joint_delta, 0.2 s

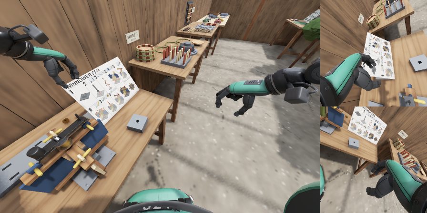R joints -1 62 23 132 84 -83 -8, 381 -281 291, 0 1 -100, 76 64 0, 50, tips 15 14 124, 24 79 125, 6 79 125, -10 40 66, -22 39 59. L joints 57 70 -30 113 70 -85 28, 497 321 361, 0 0 -100, -100 7 0, 47, tips 15 -17 124, 24 -78 125, 6 -79 125, -10 -40 66, -21 -39 59. Torso joints 277. Base. Head -3 41. Camera 123 -5 591, 68 -4 -73, -6 -100 1

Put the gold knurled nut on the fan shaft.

R500501499500500500500499t500500500i500500500m500500500r500500500l500500500 L516500508414494498454506t500504500i500498500m500498500r500501500l499500499 B500500500
